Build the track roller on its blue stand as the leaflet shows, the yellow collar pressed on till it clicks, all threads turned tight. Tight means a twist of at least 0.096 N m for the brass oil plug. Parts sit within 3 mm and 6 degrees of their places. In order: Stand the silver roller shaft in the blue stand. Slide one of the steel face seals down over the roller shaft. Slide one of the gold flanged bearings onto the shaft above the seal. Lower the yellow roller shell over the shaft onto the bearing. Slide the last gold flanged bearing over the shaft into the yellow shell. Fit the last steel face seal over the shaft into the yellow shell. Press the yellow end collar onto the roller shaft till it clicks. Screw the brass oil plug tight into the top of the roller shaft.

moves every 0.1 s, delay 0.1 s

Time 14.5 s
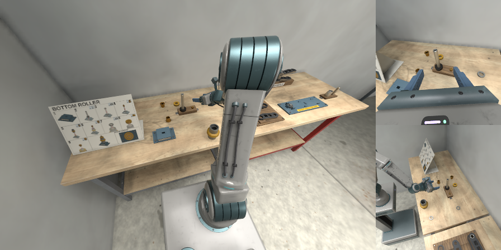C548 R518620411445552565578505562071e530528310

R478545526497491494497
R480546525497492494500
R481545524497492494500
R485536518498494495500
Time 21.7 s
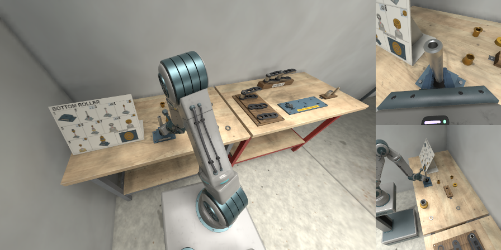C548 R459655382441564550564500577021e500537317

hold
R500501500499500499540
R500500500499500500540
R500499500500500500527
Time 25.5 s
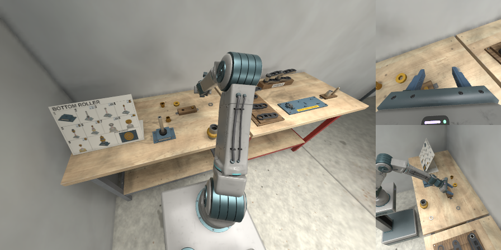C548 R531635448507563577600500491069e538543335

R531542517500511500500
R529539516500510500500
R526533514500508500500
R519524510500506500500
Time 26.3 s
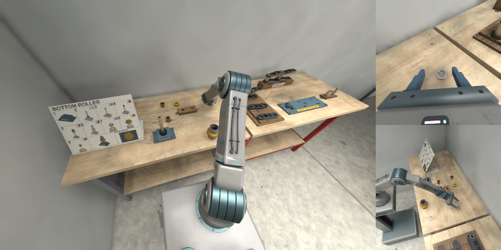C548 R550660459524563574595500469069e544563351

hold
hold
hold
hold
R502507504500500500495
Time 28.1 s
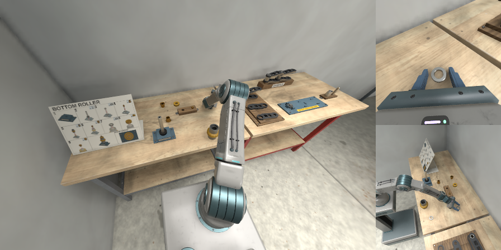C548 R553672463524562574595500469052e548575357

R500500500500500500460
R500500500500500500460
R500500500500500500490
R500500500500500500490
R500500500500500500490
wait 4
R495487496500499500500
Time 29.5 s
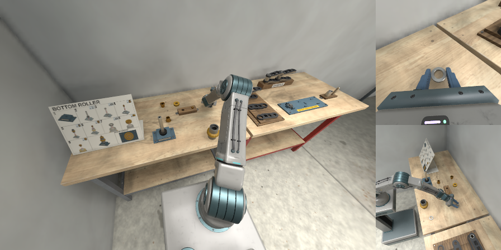C548 R548664459520562575596500474038e547566353

R462473466500489500500
R461474466500489500500
R461475466500489500500
R461476466499489500500
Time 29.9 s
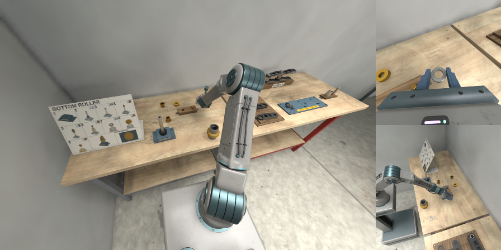C548 R532653445509562578599500489038e547553343

R461476466499489500500
R460477466500489500500
R460478465500489500500
R460479464500489500500
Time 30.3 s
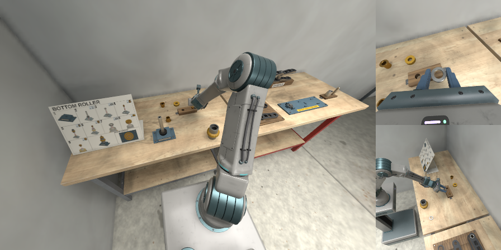C548 R515643430496563578600500505038e545542332

R459480464500488500500
R459481464500488500500
R460482464500489500500
R459484464500489500500
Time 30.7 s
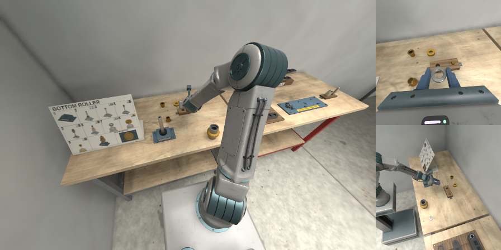C548 R497634415483563576598500522038e541533320

R458485464500488500500
R458485463500488500500
R459485462500488501500
R459486462500489501500
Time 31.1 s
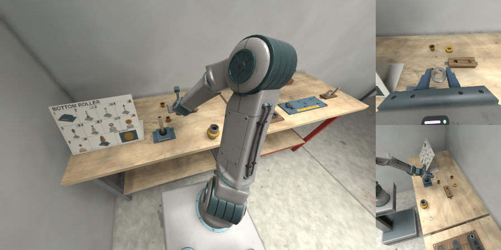C548 R479628399471562572593499538038e536527310

R462488465499489500500
R469495473500491500500
R479502482500494500500
R489505491
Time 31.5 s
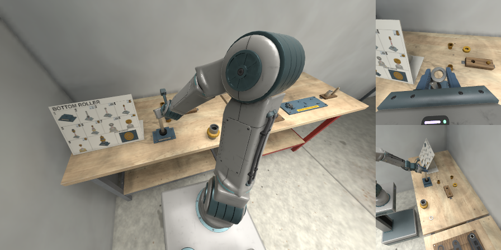C548 R464623385460562567586500551038e532524302

R495502495500498500500
R498500498500499500500
R500500500
hold
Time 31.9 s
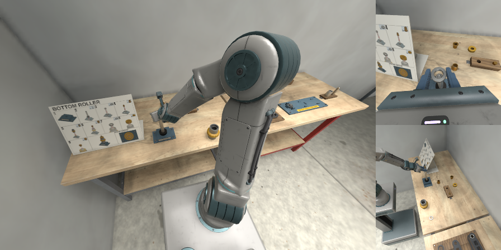C548 R460624382458563566584500554038e531525303

hold
hold
R501505500
R501511500
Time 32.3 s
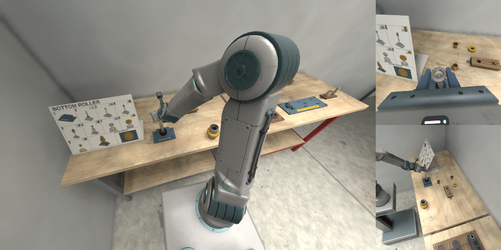C548 R460625382458563566584500554038e531525303

R501516500
R501520500
R500528500e501514531
R501539500
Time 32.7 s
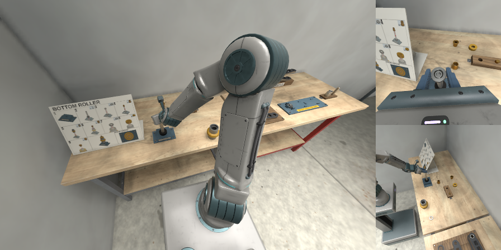C548 R460631382457561567584499554038e532527310

R500546500
R501547500
R501547500
R501545500
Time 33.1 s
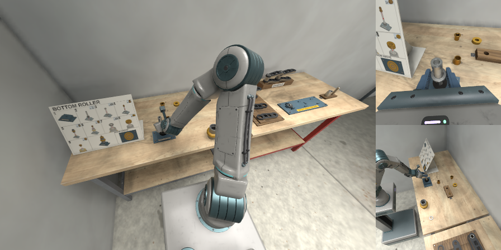C548 R460647382457561567584500554038e533537327

R501538500
R501530500
R501523500
R501520500
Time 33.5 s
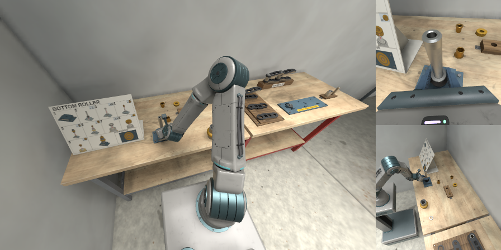C548 R460659382457561567584500554038e532548340

R501515500
hold
hold
R501503500
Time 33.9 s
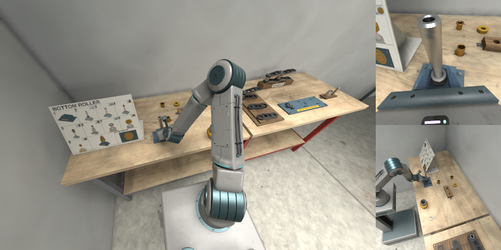C548 R460662382457561566584500554038e532552344

R501501500
R501500500
R501500500499500499532
hold
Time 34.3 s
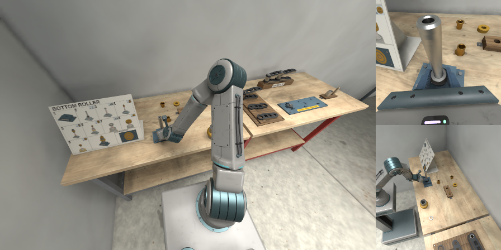C548 R461661382457562566584500554043e532551343

hold
hold
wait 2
R506495491
R513489483
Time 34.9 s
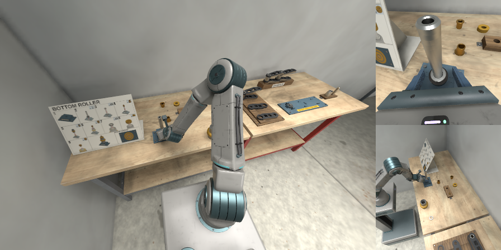C548 R461661382458563565584500554070e532550342

R523485481500498500500
R530486488500496500500
R533492506500492501500
R532499525499489500497
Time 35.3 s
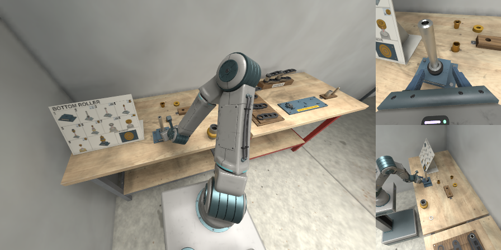C548 R470656375456563564582500557070e540543335

R526503538499487500500
R517503543500486500500
R504503544500486500500
R492503545499486500500
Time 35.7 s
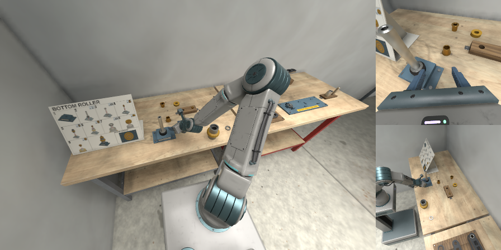C548 R480657389445564555571500571067e560549335

R481503544499486499500
R477503541500488499500
R478502531500491500500
R483501521500494500500
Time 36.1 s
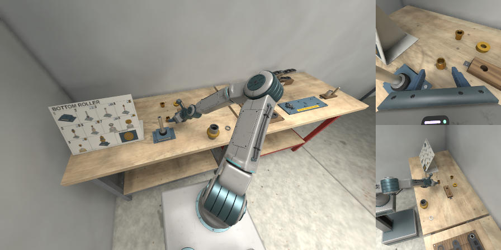C548 R474658409436565541554500584067e565565346

R490500512500496500500
R495500506
R498500502
hold
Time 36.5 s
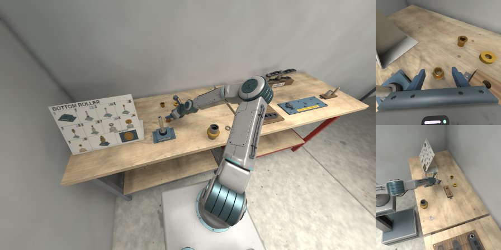C548 R470659414434565537550500587067e564568348

hold
hold
hold
R496507501500500500490
R491515503500500500482
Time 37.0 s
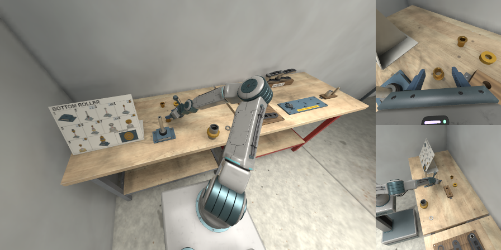C548 R470659414434565538550500587067e564568348

R489522504
R491523503
R495520502
R498517501
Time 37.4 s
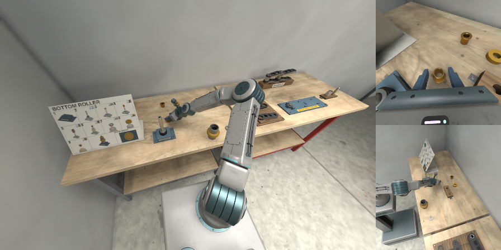C548 R466666415434565538550500587049e560574353

R499510501
R500503500
hold
R501499500500500500493
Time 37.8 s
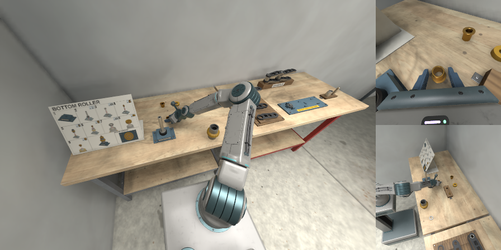C548 R465671415434565538550500587049e559577355

hold
hold
hold
R500500500500500500460
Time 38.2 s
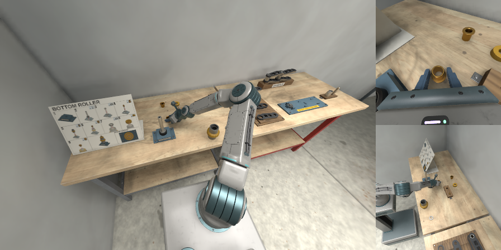C548 R465671416434565538550500587042e559577355

R500500500500500500460
R500500500500500500490
R500500500500500500490
R500500500500500500490
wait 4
R502487499500501500500
R505474497500503500500
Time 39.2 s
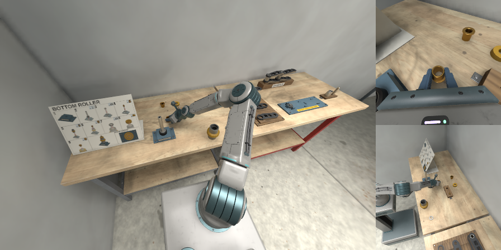C548 R465671416434565538550500587030e559577355

R512463492500506500500
R518458489500510500500
R522456488500512500500
R522456486500512500500e494450460
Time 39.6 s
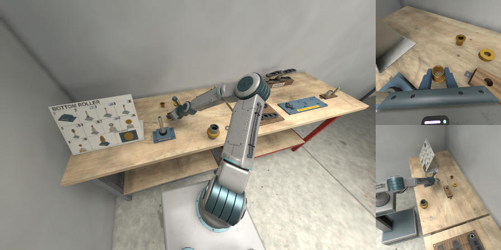C548 R470657413438565543557500582030e560562346

R520456484500512500500e489451456
R515456481500512500500
R506459476500512500500
R496463471500511500500
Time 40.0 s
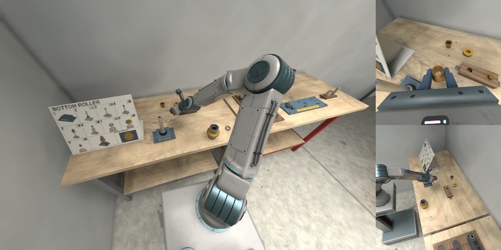C548 R478638406447565554571500570030e556541328

R483470468500509500500
R474477467500508500500e460475458
R470483467500506499500
R470487468500505499500
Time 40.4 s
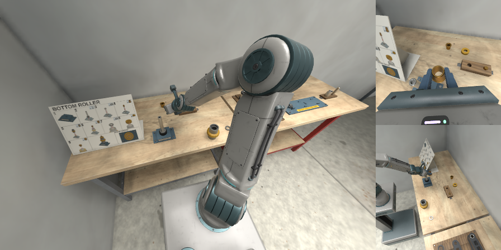C548 R472625393455565561581500559030e540527308

R476495475
R484502484500502500500
R492504493
R496502497
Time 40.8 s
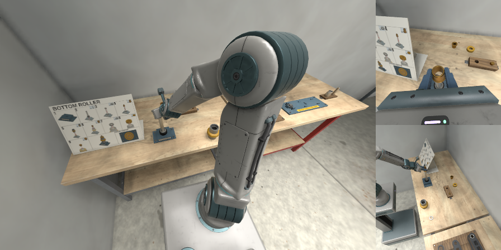C548 R462622382459565564584500555030e528523297

R499501498
hold
R500500500
hold
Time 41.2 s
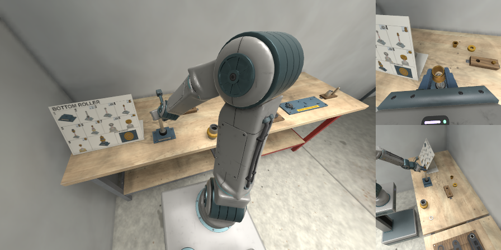C548 R461623381459565564584500555030e528523297

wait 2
R500504500
R499510500
R499513500
R500515500
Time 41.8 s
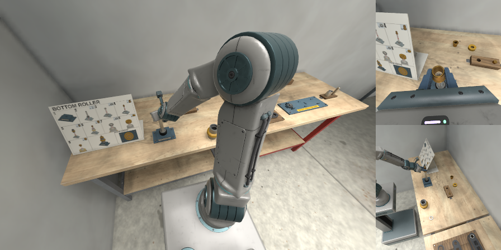C548 R461625381459565564584500555030e528524300

R500521499
R500529500
R500533501500501500500
R500534500
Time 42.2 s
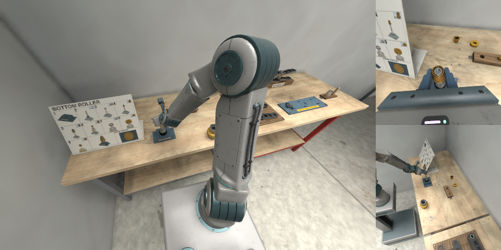C548 R461636381459565564584500555030e528527310

R500534500
R500533500
R501528500
R500522500
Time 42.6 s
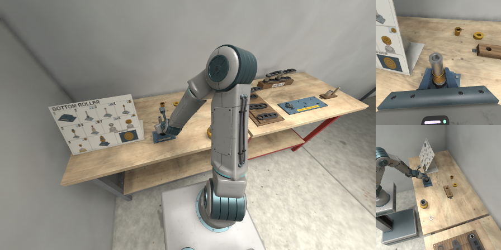C548 R461650381459565564584500554030e528536326

R500516500
R500512500
R500507500
hold
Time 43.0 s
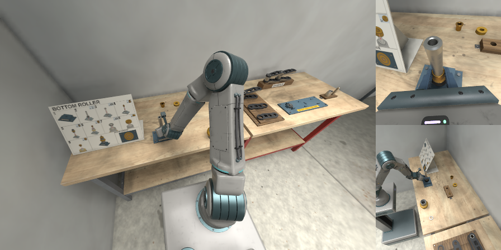C548 R461657381459565564584500554030e528542334

hold
R500499500500500500536
R500498500
hold
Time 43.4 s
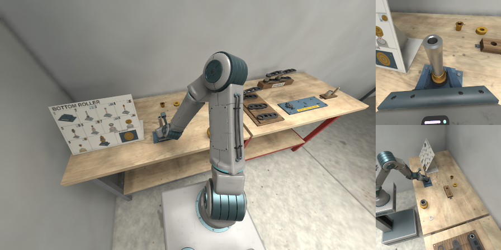C548 R460657381459564564584500554057e528543334

hold
hold
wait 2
R500488500
R500475500
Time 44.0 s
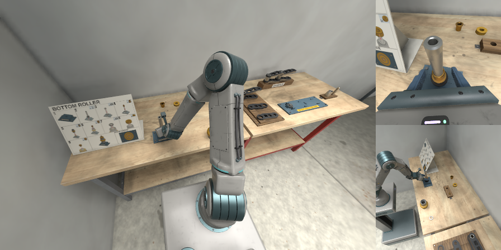C548 R460656381459565564584500554066e528543334

R500461499
R500453499
R500448500
R501447501
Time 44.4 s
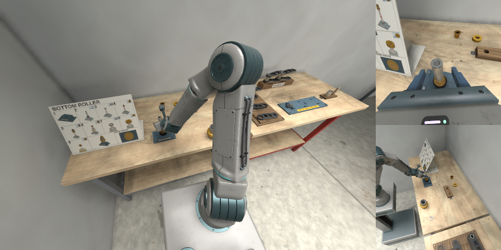C548 R461641381459565564584500554066e529532318

R508449507499500500500
R516452513499501500503
R522456519499502500500
R526459522499502499500
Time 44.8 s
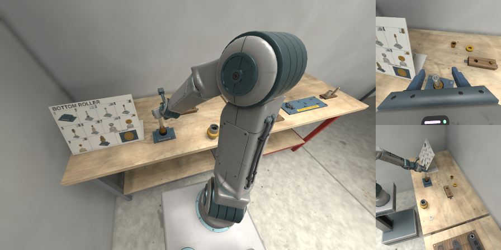C548 R464619384460565564585500553069e529522295

R531463522498503499500
R536468520498503499504
R543480513498504499500
R550495506498505498503
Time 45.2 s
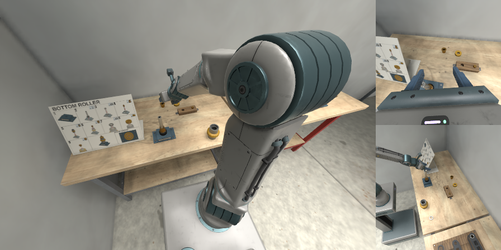C548 R477603393463567564587500550073e529520285

R552509498497505498500
R550519492497505498500
R547527488497505498500
R544531485498504498505
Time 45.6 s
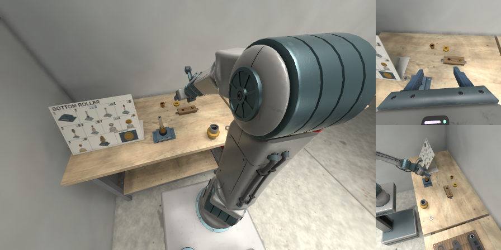C548 R498605392469571564590500544076e528520280

R542533484498504499500
R541534484497504499500
R540534483497504498500
R540535483497504498504
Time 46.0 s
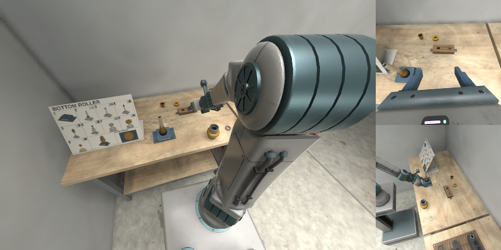C548 R517619386474573563592500538081e531520281

R540534483497504499500
R540534484497503499500
R537532485498503499500
R533528486498503499503
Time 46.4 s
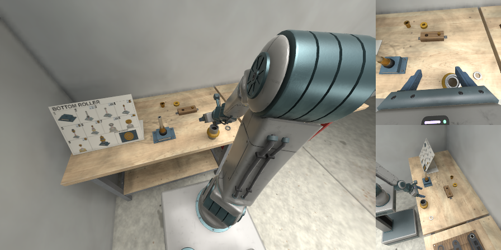C548 R534633379478576561594500533085e537521287

R524520489498502499500
R514513493499501499500
R507507497
R504503499e506501500
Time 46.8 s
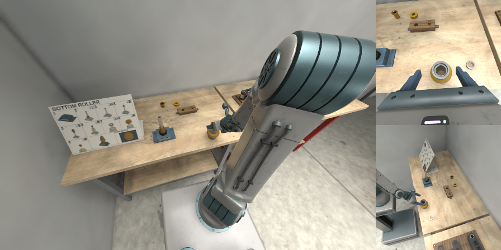C548 R544643374481577561595500530088e544523293

R501501500499501500500
R500500500
R499499500500500500500
hold
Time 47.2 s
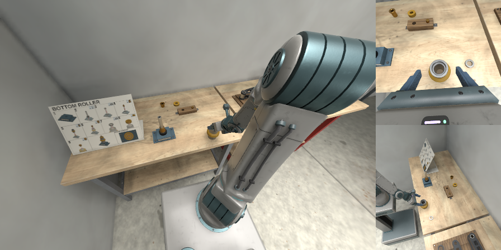C548 R545643374482578560596500529088e545523293

hold
hold
R499508506500500500494
R498515510500500500489
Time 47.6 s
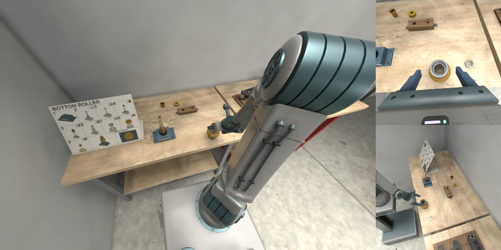C548 R545643374482578560596500529088e545523293

R497521513
R497522511
R498520507
R499516503
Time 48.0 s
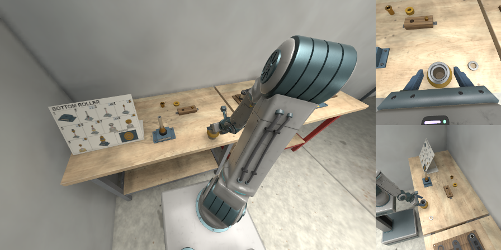C548 R544651378482577560596500529077e550527304

R500509501
R500503500
hold
R500500499500500500493
